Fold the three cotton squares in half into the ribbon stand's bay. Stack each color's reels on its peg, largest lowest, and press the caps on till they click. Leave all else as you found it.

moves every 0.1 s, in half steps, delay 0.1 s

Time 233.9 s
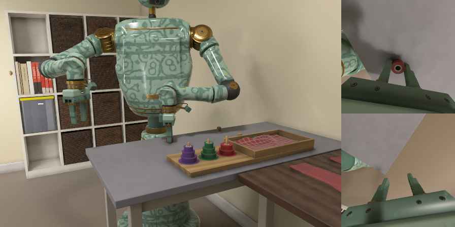C511 R411560516500600500472500404050e363508570 L497592554500600500492500400033e567538573

L500482500
L500470500
L502462500
L504454496
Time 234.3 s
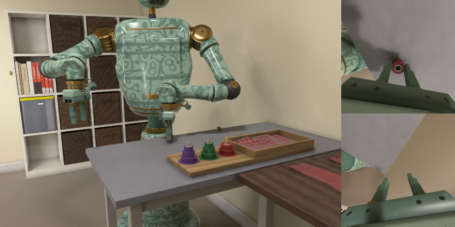C511 R411560516500600500472500404050e363508570 L497588554500600500492500400033e568537571

L507448491
L512446486
L516444482
L520444480
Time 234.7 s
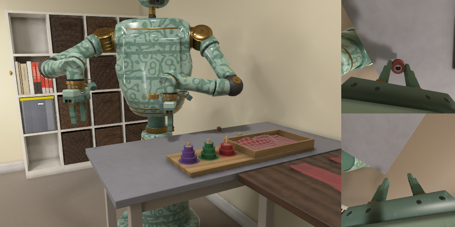C511 R411560516500600500472500404050e363508570 L499577552500600500492500400033e570532565

L523446475e520466478
L530458468
L539472459
L552486448
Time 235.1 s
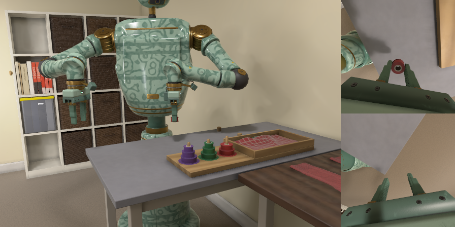C511 R411560516500600500472500404050e363508570 L504566547500600500492500400033e574524561

L557496439
L559498439
L561498438
L561500438e520494514
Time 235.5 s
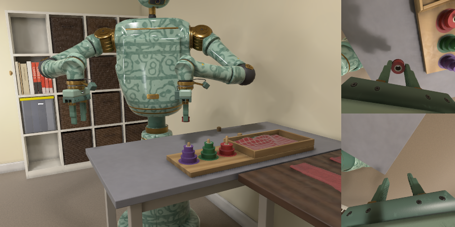C511 R411560516500600500472500404050e363508570 L516564534500600501492501400033e582520563

L559500439
L559498439
L559498439
L559498439
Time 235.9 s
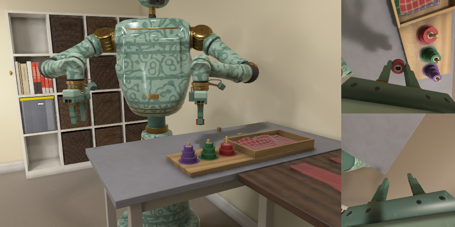C511 R411560516500600500472500404050e363508570 L529564520499600501492501400033e586518565

L559500441
L556502445
L548504450
L538510461
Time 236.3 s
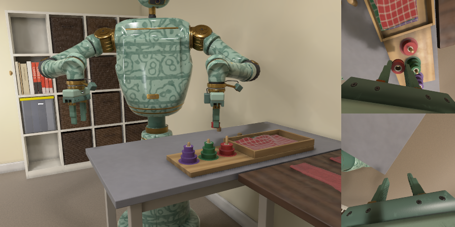C511 R411560516500600500472500404050e363508570 L542564506499600501492501400033e587516564

L527514471
L518512482500500498500
L513508488
hold
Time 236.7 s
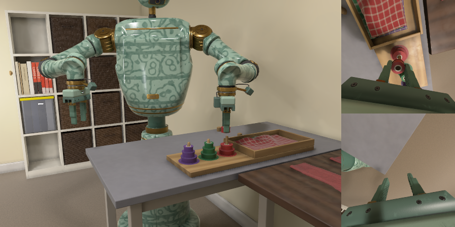C511 R411560516500600500472500404050e363508570 L550567499500600501492501400033e585516562

hold
hold
L500502502
L500504500
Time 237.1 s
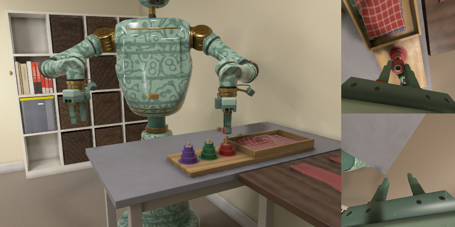C511 R411560516500600500472500404050e363508570 L550567498500600500492500400033e584516562

L498506500
L498508502498498500500
L498510502
L500510502
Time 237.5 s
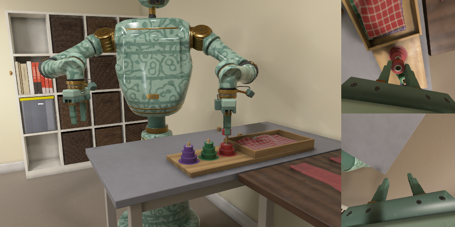C511 R411560516500600500472500404050e363508570 L550569498500600500493500400033e584517562

L500510500e492512503
L500510500
L500512502
L500510502
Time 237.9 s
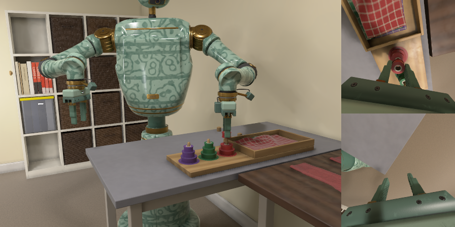C511 R411560516500600500472500404050e363508570 L550571498500600500493500400033e583519563

L500510502
L500510500
L500510500
L500510502
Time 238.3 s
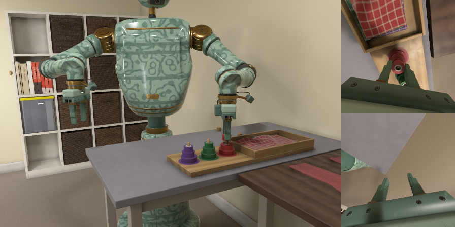C511 R411560516500600500472500404050e363508570 L550574498500600500493500400033e583520564

L500510502
L500510500
L500510500
L500510502
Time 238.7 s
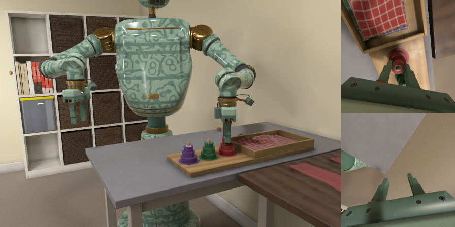C511 R411560516500600500472500404050e363508570 L550577498500600500493500400033e582521564

L500510502
L500510500
L500498500
hold
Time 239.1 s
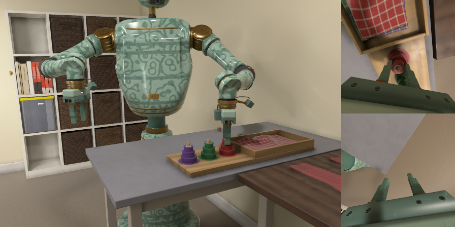C511 R411560516500600500472500404050e363508570 L550578498500600499493499400033e581522564

hold
hold
hold
hold
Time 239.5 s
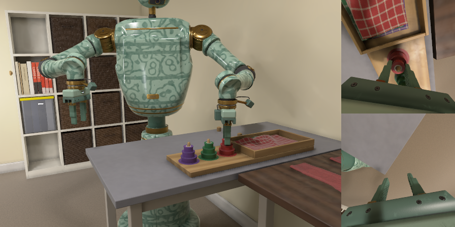C511 R411560516500600500472500404050e363508570 L550578498500600499493499400033e582522564

L500500500500500500517
hold
hold
hold
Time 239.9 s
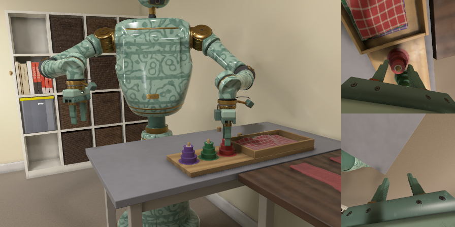C511 R411560516500600500472500404050e363508570 L550578498500600499493499400050e582522564

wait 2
L500490502
L500482502
L502470504
L505460509
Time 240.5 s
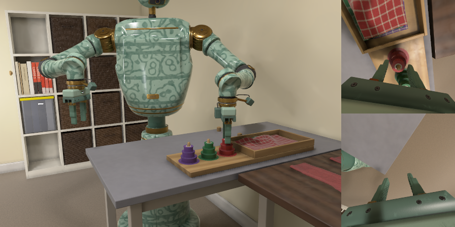C511 R411560516500600500472500404050e363508570 L550574498500600499493499400050e583520564

L513456523
L520460534500500500497
L526470547500496500500
L533484559502492500496
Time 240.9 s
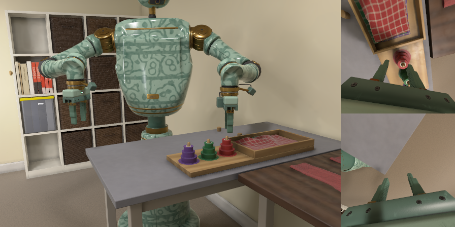C511 R411560516500600500472500404050e363508570 L553566504500600499494499400047e589517567

L538494568502490500500
L541500574500488500500
L541504576500486500500
L541504576502486500496
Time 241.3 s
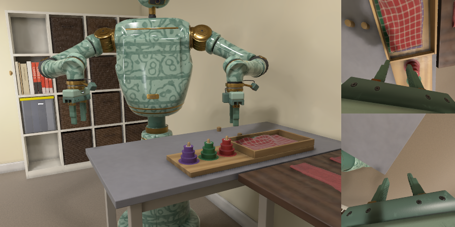C511 R411560516500600500472500404050e363508570 L561565519500600499502499400045e600511579

L541504576502488500500
L543504575502488500500
L541506576502488502500
L538508570500490502500
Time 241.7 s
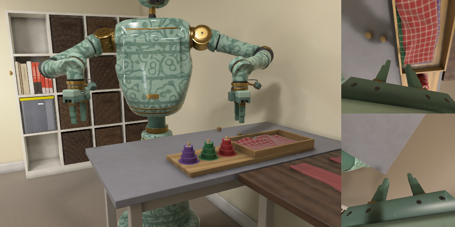C511 R411560516500600500472500404050e363508570 L572567538500600500514500401041e613496596

L533518561500492500500
L526530549
L521538538502498500500
L518540530
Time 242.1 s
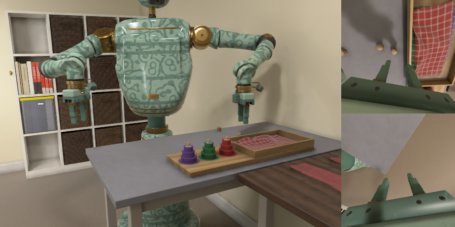C511 R411560516500600500472500404050e363508570 L578573550500600500518500402041e616485602

L511532521
L506522513
L503510506
hold
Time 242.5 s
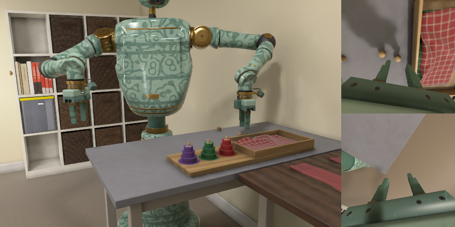C511 R411560516500600500472500404050e363508570 L580578553500600500518500402041e616485602

hold
L500506502
L500516500
L500526500
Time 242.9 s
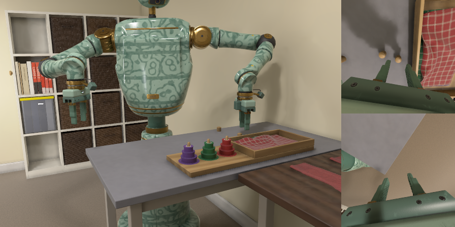C511 R411560516500600500472500404050e363508570 L580580553500600500518500402041e616487602

L500532500
L498532500
L500528500498498500500
L500528500
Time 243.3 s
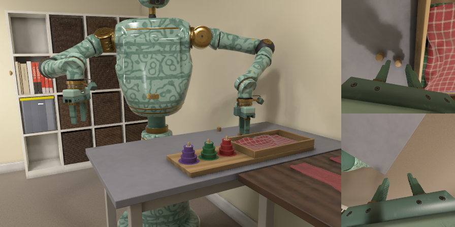C511 R411560516500600500472500404050e363508570 L579587553500600500518500402041e615492602

L500526502500500500500
L500518502
L500510500
L500506500
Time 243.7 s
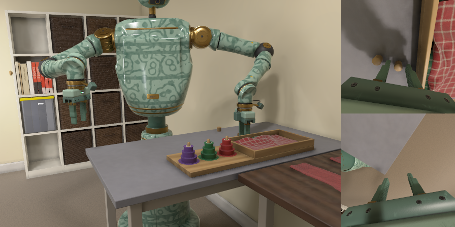C511 R411560516500600500472500404050e363508570 L580592553500600500519500402041e614496602

hold
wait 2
L500498502500500500460
hold
L500500500
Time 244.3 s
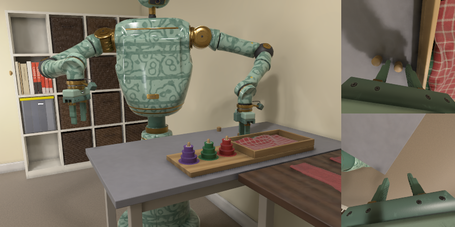C511 R411560516500600500472500404050e363508570 L580592553500600500519500402041e614496602

hold
hold
hold
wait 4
L498492500
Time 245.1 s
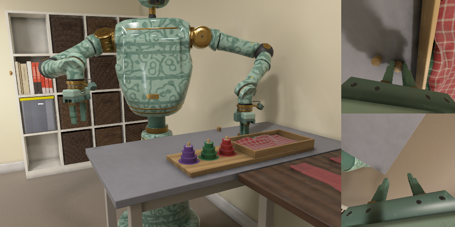C511 R411560516500600500472500404050e363508570 L580592553500600500519500402021e614497602

L498482500
L500470500
L500460500
L496452496
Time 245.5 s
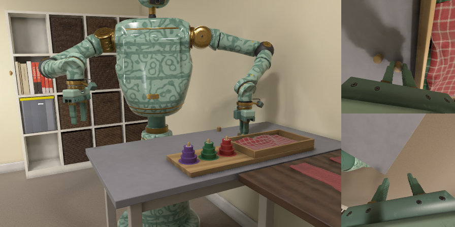C511 R411560516500600500472500404050e363508570 L579588553500600500519500402021e614494602

L491448491
L486444486
L484442482
L481442478
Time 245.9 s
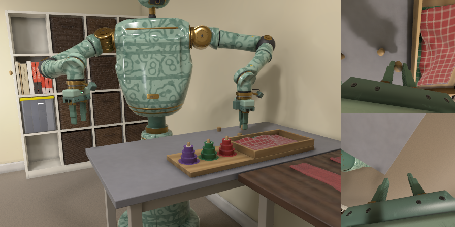C511 R411560516500600500472500404050e363508570 L577575550500600500519500402021e616486601

L477446475
L468460468500502500500
L461472456500504500500
L451486445500506500500
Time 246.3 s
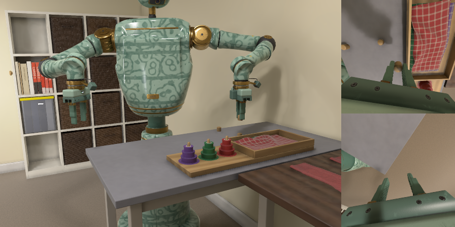C511 R411560516500600500472500404050e363508570 L572566545500600500518500402021e615489599

L444496438500508500500
L442500436498508500500
L440500437498508500500
L440498437500508500500
